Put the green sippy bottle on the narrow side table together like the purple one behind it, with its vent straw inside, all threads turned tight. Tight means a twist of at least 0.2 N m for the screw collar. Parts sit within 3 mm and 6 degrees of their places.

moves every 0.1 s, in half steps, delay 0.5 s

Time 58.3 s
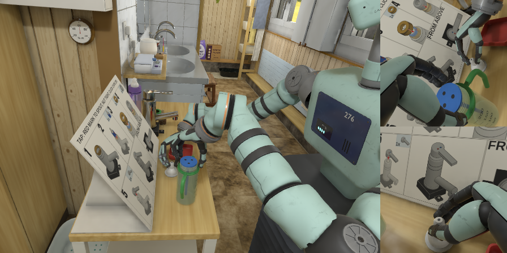C529 R493625404510571430401500487011t513527605i518549605m504553605e566620483 L506599377503600502583499444054t513494604i518427605m503427605e555574298

R518410484508490497500e447454503 L481480445533482485500t500509500i500491500m500491500
R525398472511486498500 L475500428545476478500
R529392460510482501500 L476522418558472472500
R530400447506480501500 L484542424567470471500
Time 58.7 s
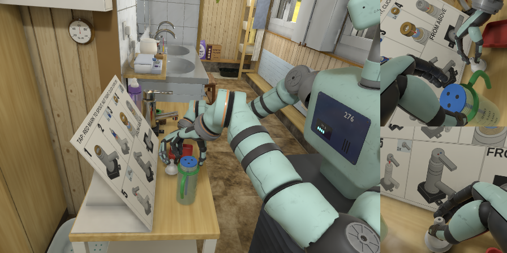C529 R493620404510571431401500486011t513528604i518550605m504553605e563617484 L505596375505600505583499445054t513494604i518427605m503427605e556572297

R530414436498476501500 L494560439569472470500e570600476
R526438433494476502500 L505572463568474473500
R522466435491478504500e475500447 L515580486566478476500
R516488444489482502500t501504499i500496499e489518450 L518576502558482484500
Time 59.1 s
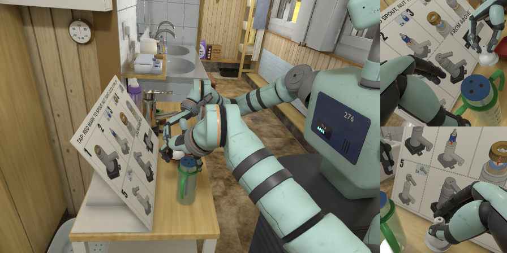C529 R498599399517576437403502477011t513528604i518550605m504553605e550604484 L500596362516590540592501460071t513503604i518418606m503419605e565580286

R511502457489486502500 L518568517551484491500
R507506474491492501500 L516550521537488495500
R506504487496496500500 L513532520522494498500
R504500495 L507516515512498500500
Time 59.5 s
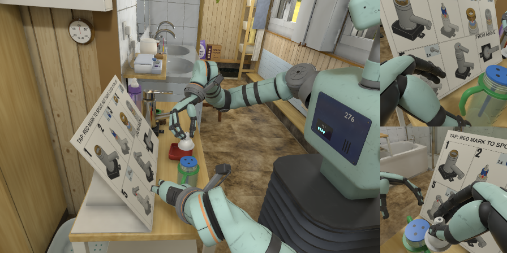C529 R504585384527574438408500460011t513528604i518550605m504553605e540597475 L501610354519554582598498479072t513503604i518418606m503418605e581602284

R502500499498500501500 L504504507506498501500
hold
L501498502500500500500
hold
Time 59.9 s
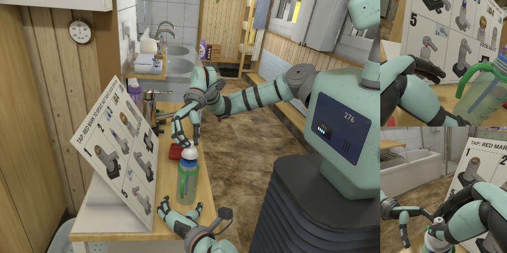C529 R506586377531571437411497454011t513527605i518549605m504552605e540600469 L503621358513527595599498487072t513503604i518418606m503418605e591618292

hold
L503496501
hold
hold
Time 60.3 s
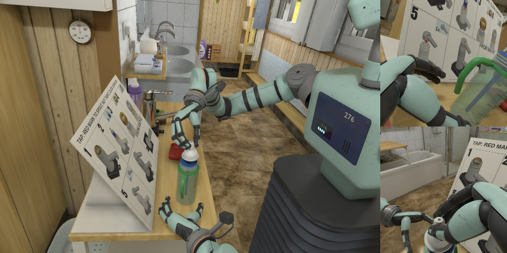C529 R506587377531571436412496453011t513527605i518549605m504552605e541601469 L504622359512525596599499488072t513503604i518418606m503418605e592619293

R504498502 L504496502
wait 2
R503500501501500502500
R502504499502500503500
R500508500503500505500
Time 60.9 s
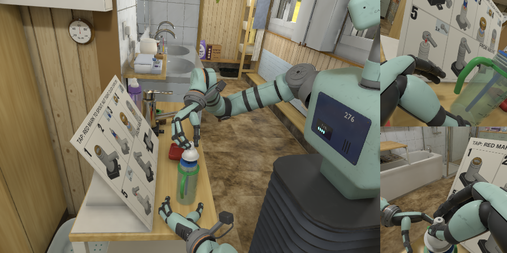C529 R506587377531571436411496454011t513527605i518549605m504552605e541601469 L504622359512525596599499487072t513503604i518418606m503418605e592619293

R500512500504500507500t500505499
R502510499
R502504499
R503500501
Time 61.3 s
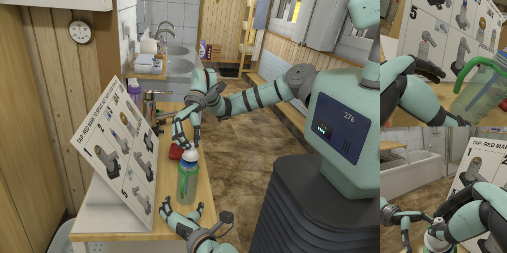C529 R506588377530571437412496454011t513527605i518549605m504552605e541602469 L504622359512525596599499487072t513503604i518418606m503418605e592619293

Rt501506499
hold
hold
Rt500503499i500498499m500499499
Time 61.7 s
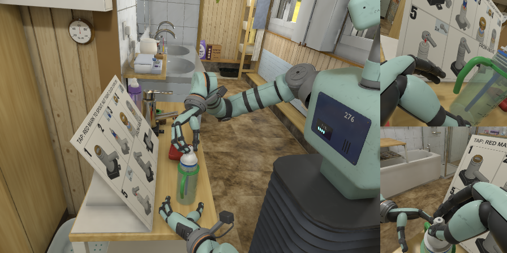C529 R505590377528574438412494453011t513527605i518549605m504552605e542603469 L504622359512525596599499487072t513503604i518418606m503418605e592619293

R503498501t499500500i500499500m500499500
Rt500499500i500501500m500501500
Rt500498500i500502500m500502500
Rt500498500i500503500m500503500
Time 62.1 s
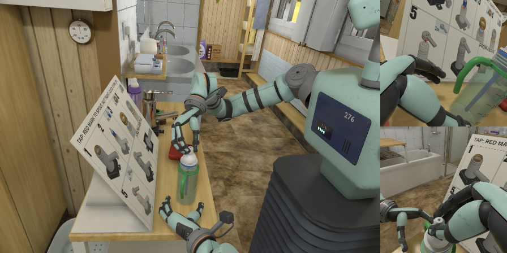C529 R505590377528574438412494453011t513527605i518549605m504552605e542603469 L504622359512525596599499487072t513503604i518418606m503418605e592619293

Rt500497500i500503500m500504500
R500494504t500495499i500507500m500505500
R498488508m500503500
R494476520501502502500
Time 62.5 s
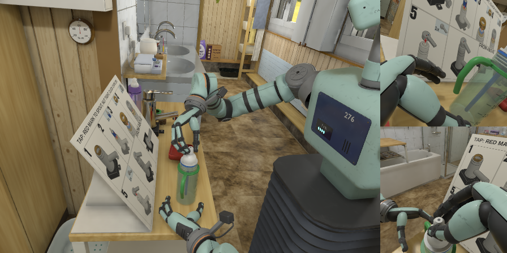C529 R505591377528574438412494453013t513526605i518551605m504553605e542603469 L504622359512525596599499487072t513503604i518418606m503418605e592619293

R489464538500504504500t500498500
R486456559502510506500t500493500i500506500m500506500e502480537
R483452580501516509500t500488500i500512500m500512500e508476549
R483452599503520512500t500484500i500516500m500516500e518476565
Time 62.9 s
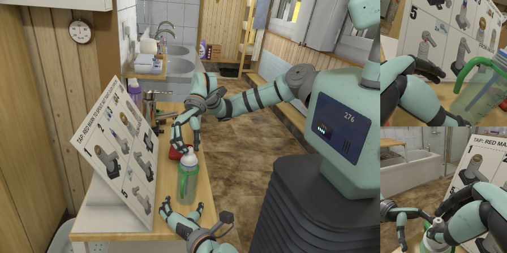C529 R505590377528573438412494454023t513522604i518556605m504558605e542602469 L504622359512525596599499487072t513503604i518418606m503418605e592619293

R484458611506524513500t500482500i500518500m500518500
R484466615507526515500t500485500i500515500m500515500
R485472620509526513500m500509500e541482571
R486478621512524511500e546484563
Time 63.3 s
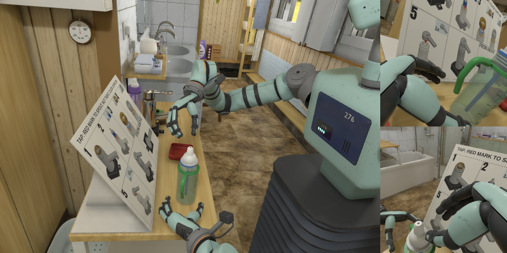C529 R501581390519575437409490461035t513515604i518563605m504563605e542597478 L504622359513525596599499487072t513503604i518418606m503418605e592619293

R486486621513522508500e550484558
R487490620514522507500e551486553
R487496620516522506500e549490547
R484502620515522505500e548492538
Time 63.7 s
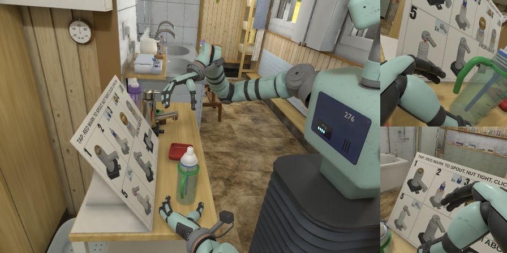C529 R496573416499579439404481478073t513497604i518583606m504582606e550592495 L504622359512525596599499487072t513503604i518418606m503418605e592619293

R483510621516522502500e544496531
R482518619519522500500e537498524
R481524617519522497500e530500516
R477532612520524494500e524502511
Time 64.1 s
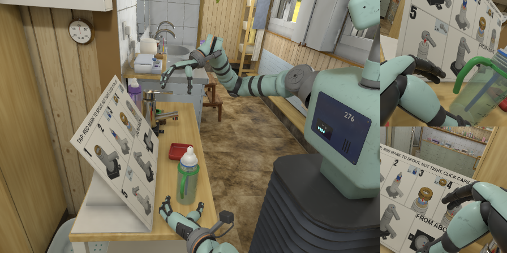C529 R492572443484584448403477492075t513495604i518584605m504583606e561589508 L504622359512525596599499487072t513503604i518418606m503418605e592619293

R475542609521526491500e514500507
R471552602521526489500e504500502 L502498499
R467562596521526484500e495502496
R462574582520528483500
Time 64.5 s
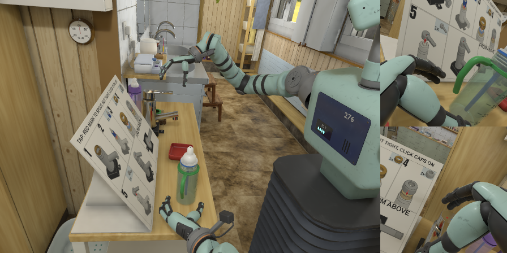C529 R487576470477590462403477505075t513495604i518584605m504583606e570589513 L504622359512525596599499487072t513503604i518418606m503418605e592619293

R459582569519528481500
R457584552517528479500
R459580536516526480500
R465568520512520485500
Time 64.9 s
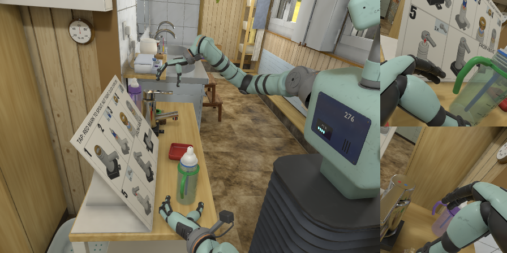C529 R480587494479596480403484520075t513495604i518584606m504583606e572589514 L504622359512525596599499487072t513503604i518418606m503418605e592619293

R473556510510516489500
R483540504506512491500
R490524499504508495500
R496510498503504498500
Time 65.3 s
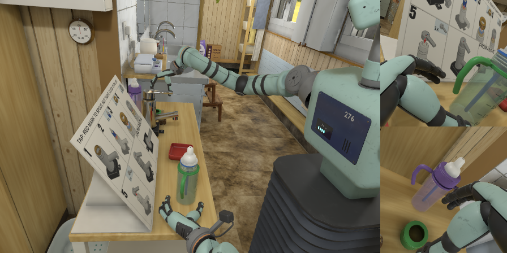C529 R471606507492600494408495538075t513496604i518584606m504583606e565590510 L504622359512525596599499487072t513503604i518418606m503418605e592619293

R501502497
R502498499
hold
hold
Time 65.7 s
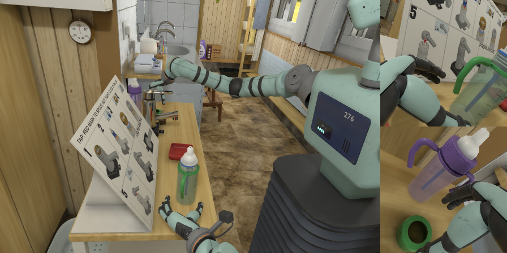C529 R466616509499600499412500547075t513496604i518584606m504583606e559591505 L504622359512525596599499487072t513503604i518418606m503418605e592619293

hold
hold
R502496496
R504494495
hold
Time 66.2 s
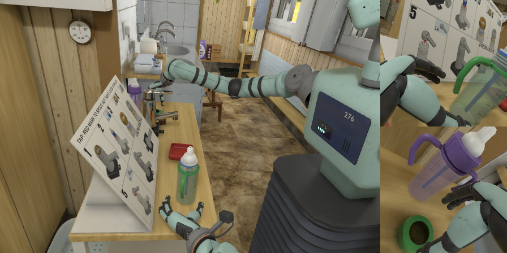C529 R466616509499600500412500547075t513496604i518584606m504583606e559591504 L504622359512525596599499487072t513503604i518418606m503418605e592619293

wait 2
R503508498 L504498509
R503520498t500503500i499498500m500498500 L504500521501500502500t500497500i500502500m500503500
R504534500t500503501m500499500 L505504537t500495501m500501500
R504546500501500497500t500512501i499493501m500497500 L507508548501500502500t500488501i500506501m500503500
R504544500t500502500i500497500m500497500 L508508549t500497500i499500500m500501500
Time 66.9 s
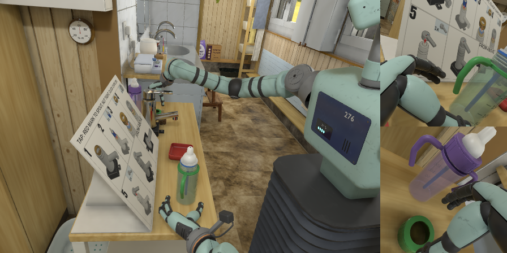C529 R466616508499600500412499547075t513496604i518584606m504583606e559592504 L504622359512525596599499487072t513503604i518418606m503418605e592619293

R503534498t500506501i500497501m500498500 L508508542i500501500m500502500
R503520498t500497499i500502499m500499500 L507504529t500498499i500502499m500505500
R503508498t500501499i500498499m500495500 L505502516
Rt500500499i500499499 L504498507t500495500i500503500m500505500
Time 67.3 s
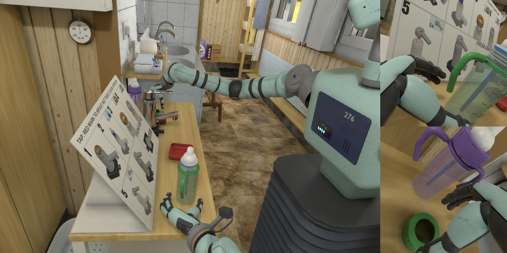C529 R466623508500600500412500547071t513498605i517582606m504582606e560595504 L504623366512524596599500487067t513500605i518420606m503420605e591621297

Rt500503500i500496500m500495500 Lt499495500i500505500m500505500
Rt500504500i500495500m500495500 Lt500499500i500505500m500501500
Rt500504500m500495500 Lt500499500i500499500
Rt500504500i500496500m500495500 Lt500489499i500504500m500503499
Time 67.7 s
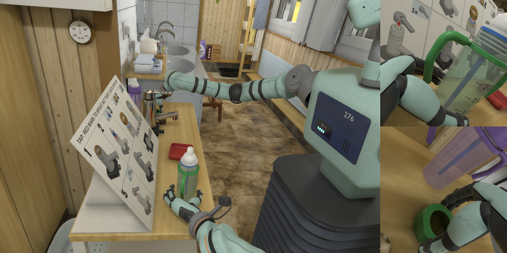C529 R466630508501600500412501547064t513503605i517579606m504579606e561597503 L505625374512524596599500487059t513495604i518423605m503423605e590623300

Rt500499500i500495500m500500499 Lt501478498i500511500m500507499
Lt502472495i499517499m500509499
Rt500506500i500497500m500498500 Lm500510499
Rt501518499i500492500m500494500 Lt502473495i499518499m500512499
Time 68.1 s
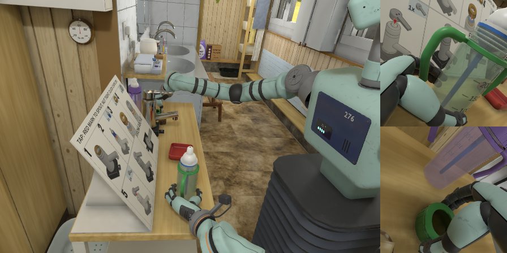C529 R466630508501600500412501547055t513505605i517574605m504573606e561597503 L505625375512524596599500487055t513494604i518426605m503426605e590623301

Rt501528496i500486499m500491499 Lt502474495i500519498
Rt501527495i500484498m500491498
Rt501527495i500482497m500489498 Li500518498
Rm500488498 L503498498
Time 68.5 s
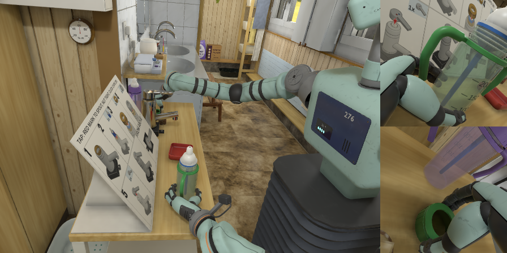C529 R467630508501600500412501547054t513504605i517570605m504572605e561597503 L505625375512524596599500487051t513490604i517426605m503426605e590623300

Rt502526495 L502498496
Rt502527495
hold
L502498499
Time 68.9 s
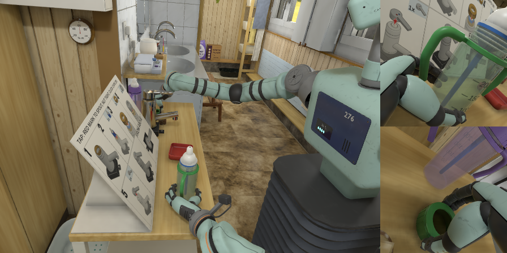C529 R466630508501600500412501547049t513508605i518570605m503571605e561597503 L505625375512524596599500487051t513491605i518427605m503427606e590623301

hold
R502494499
R502488499
R504474500501498502500
R508456497501494502500
R515436497501484502500
R524416494501472502500
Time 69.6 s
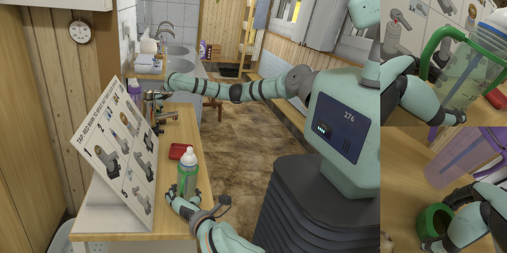C529 R466630508501600500412501547049t513508605i518569605m503570605e561597503 L505625374512524596599500487051t513491605i518427605m503427606e590623301

R536402489504456502500
R547394481505440504500
R553392468505430504500e527466530
R555394452503426505500
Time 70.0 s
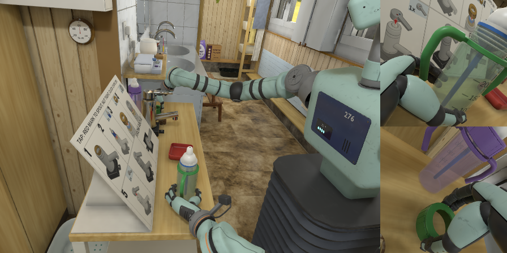C529 R468621508500600501409499541049t513508605i518569605m503570605e562594506 L505625374512524596599500487051t513491605i518427605m503427606e590623301

R554402439502424503500
R552412426502426503500
R549420414500428504500
R545430404499430503500e473474491
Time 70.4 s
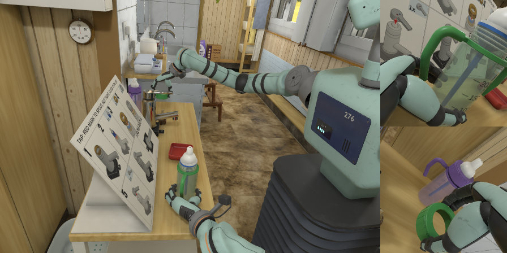C529 R477600504496600504400496500049t513508605i518569605m503570605e569586514 L505625374512524596599500487051t513491605i518427605m503427606e590623301

R540442396498434501500e464478485
R535452389498438501500e455480479
R533460381498442501500e448484472
R531470378497446499500e443488463
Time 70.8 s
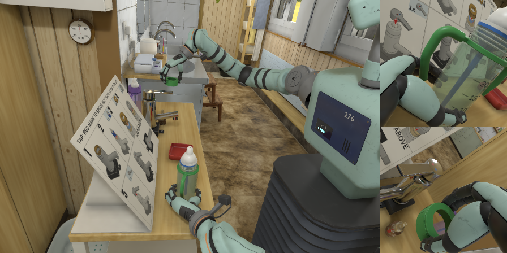C529 R488580488489599503416493447049t513508605i518569605m503570605e570578517 L505625374512524596599500487051t513491605i518427605m503427606e590623301

R528478377497448499500t503528495i498484498e439492454
R524484375497452499500e433496444
R521492374499456498500e430502433
R518498374501458497500e431504423
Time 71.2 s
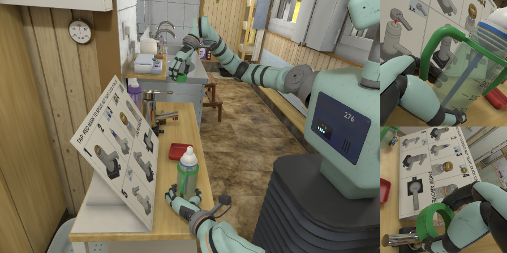C529 R496570464488599498450492414049t513508605i518569605m503570605e561574512 L505625374512524596599500487051t513491605i518427605m503427606e590623300

R517502372501460497500e435504414
R516510373501464497500e440508408
R514516374501466497500e448510401
R511522374502468496500e454510396 Lt500473494m500510498
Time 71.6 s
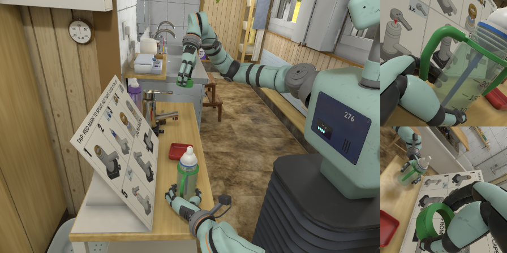C529 R501568437490599494484493402049t514508605i517570605m503570605e547572500 L505625374512524596599500487051t514491605i518427605m504427606e590623300

R508528380503470498500t500528495m501490498e463510395
R508532390503474498500e473508399
R506532403503478498500e483510408
R506534420503482498500e491512420
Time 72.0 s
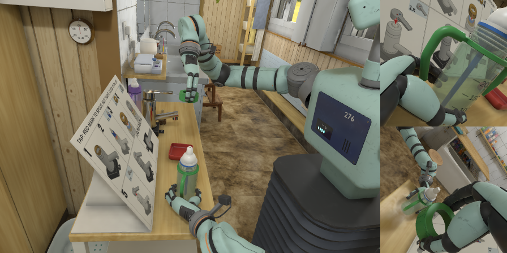C529 R504570410495600494512495401049t514508605i517570605m503570605e534573481 L505625374512524596599500487051t514491605i518427605m504427606e590623301

R505536442504488500500
R504536462503492501500
R502534477
R502532492500498500500
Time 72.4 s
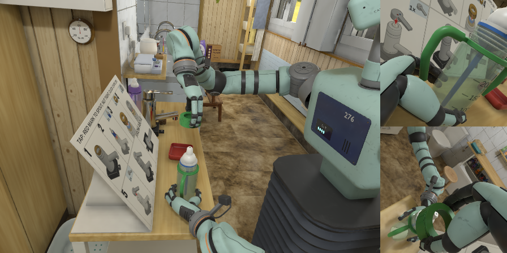C529 R505578386499600497532498405049t514508605i517570605m503570605e528574459 L505625374512524596599500487051t513491604i518427605m504427605e590623300

R502524499
R502514499t500527495m501490498
R503506501
R503500501
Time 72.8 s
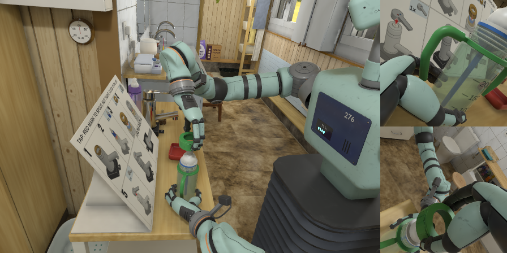C529 R506586376500600500539500408049t514508605i517570605m503570605e528578450 L505625374512524596599500487051t513491604i518427605m504427605e590623300

hold
hold
hold
hold
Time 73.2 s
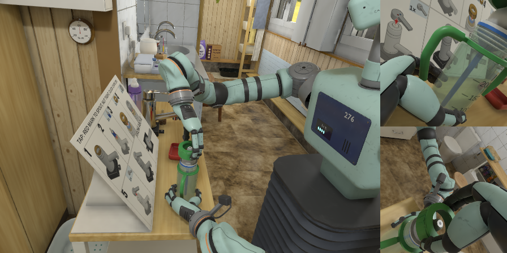C529 R506590376500600500539500408049t513508605i517570605m503570605e529580450 L505625374512524596599500487051t513491604i518427605m504427605e590623300

R502498503
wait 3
R503500501500500504500
R506502501502500511500
R508504502503500515500
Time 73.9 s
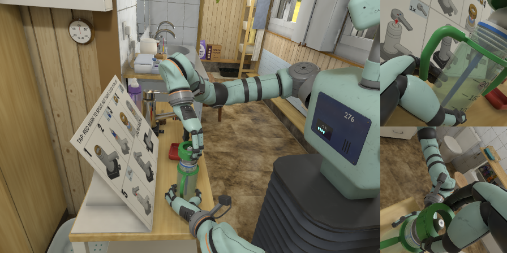C529 R506591376500600500539500408049t513508605i517570605m503570605e529581450 L505625374512524596599500487051t513491604i518427605m504427605e590623300

R510506501503500519500
R510508501501500521500
R507508500503500519500
R507508500504500517500
R506506501502500511500t500527495
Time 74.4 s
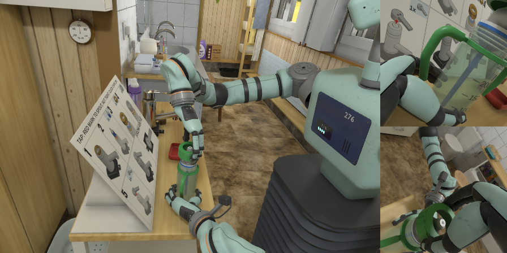C529 R506591376495600501539503408049t513508605i517570605m503570605e529582451 L505625374512524596599500487051t513491604i518427605m504427605e590623300

R503504501
R501504502e506514494
R501504502e506514494
R500504500e502508496
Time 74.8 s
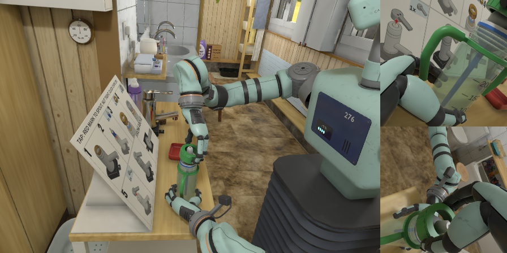C529 R507594376479598503538511408049t513508605i517570605m503570605e530584453 L505625374512524596599500487051t513491604i518427605m504427605e590623300

R500504500499500498500e502504499
R498502501498500494500
R497500502499500491500
R496502500499500487500
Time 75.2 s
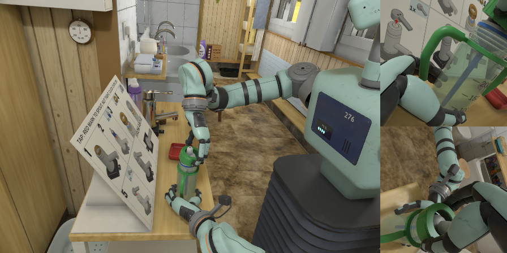C529 R507595377477597503538512408049t512508605i517570605m503570605e531586452 L505625374512524596599500487051t513491604i518427605m504427605e590623300

R496502500497500481500
R497502502496500479500
R497504502497500481500
R499506503500500488500
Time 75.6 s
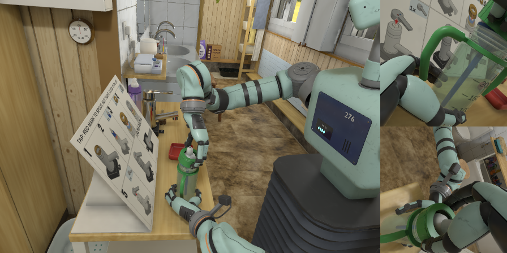C529 R506597376480598503538510408049t512508605i517570605m503570605e531587452 L505625374512524596599500487051t513491604i518427605m504427605e591623301

R501506502500500496500
hold
hold
R502500499500520500500t501525496i500484498
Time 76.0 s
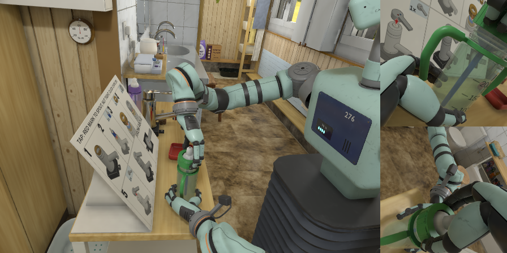C529 R506598377494600500539503408049t512508605i517570605m503570605e531586451 L505625374512524596599500487051t513491604i518427605m504427605e591623300

R502500499500544500500t501522497i500486499m501491498
R503500501500572500500t501520497i499488498e511524528
R502500499500596500500t501519498i499489499m501492499
R502500499500606500500t502518498i499490499e505506526
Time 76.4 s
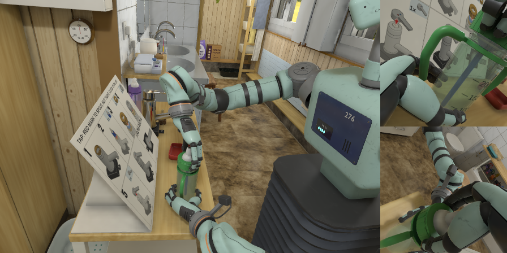C529 R506599377498600500539501408049t512508605i517570605m503570605e531586451 L505625374512524596599500487051t513491604i518427605m504427605e590623301

R502500499500610500500t502517499m500493499
R501500497500610500500t502516499e490478495
R501500497500610500500i499491500
R499500498500610500500t503516499
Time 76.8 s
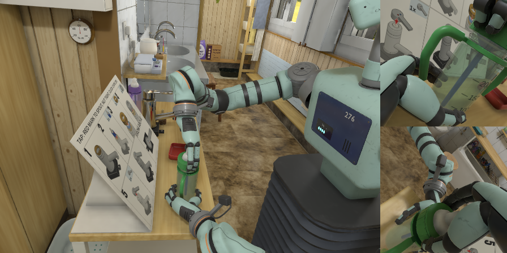C529 R506599376499600501498501400050t511507604i517570605m504570605e533590457 L505625374512524596599500487051t513491604i518427605m504427605e590623301

R500500500501604502500e482442450
R500500500501582502500t503515499i499491499 Lt502473495
R500500500501554502500t502512499i499493499m501495499
R503500501500530500500t500504500i500498500m500498500
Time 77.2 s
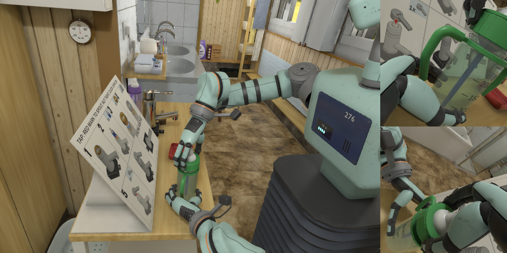C529 R506599376501600502424502435050t511507605i517570605m504570605e530584456 L505625374512524596599500487051t513491604i518427605m504427605e590623300

R503500501502512499500t499500500i500501500m500501500
R503500501502504499500t500499500i500501500m500501500
R503500501500498500500t500498500i500502500m500502500
R503498501500480500500t500498500i500502500m500502500
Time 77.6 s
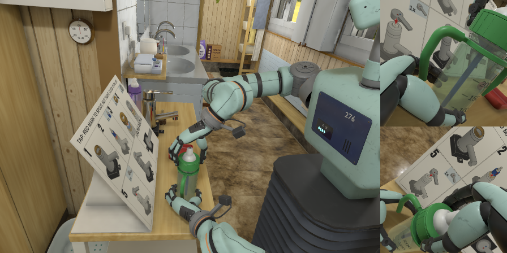C529 R505599376501600501400501498050t512507605i517570605m504570605e527572448 L505625374512524596599500487051t513491604i518427605m504427605e590623301

R504496502500458500500t500494500i500506500m500506500
R505496504497428499500t501494500i500507500m500507500
R505496504497404499500e522582545
R503496505498392501500t501498500
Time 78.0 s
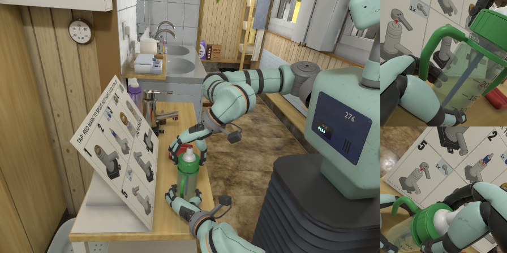C529 R505600375501600501400501507054t512505605i517572605m504572605e527570447 L505625374512524596599500487051t513491604i518427605m504427605e590623301

R502496503498388501500
R502496503497388499500e516532514
R500496504497388499500t500502500i501498500m500497500
R501494502497390499500t500504500i501495500m500495500e498500475
